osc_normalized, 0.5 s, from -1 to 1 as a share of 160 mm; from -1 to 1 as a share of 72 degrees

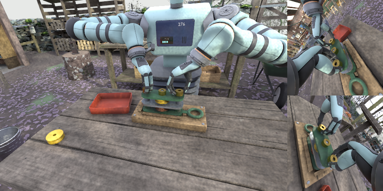R 466 -61 124, 0 -1 -100, 83 56 -1, 20, tips 12 24 104, 18 57 105, 3 57 104. L 466 60 123, 0 1 -100, -23 97 1, 21, tips 13 -23 104, 18 -56 105, 4 -58 105. Base. Camera 932 80 377, -82 -27 -50, -28 96 -7

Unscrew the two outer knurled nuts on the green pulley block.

[-0.002, -0.010, -0.001, -0.007, 0.004, 0.830, 0.87, 0.003, 0.014, -0.007, -0.003, -0.016, -0.004, 0.001, -0.010, 0.001, 0.006, -0.006, 0.000, 0.002, -0.003, 0.821, 0.85, 0.001, 0.005, 0.000, 0.001, -0.006, 0.003, -0.001, -0.008, 0.006, 0.000, 0.000, 0.000]
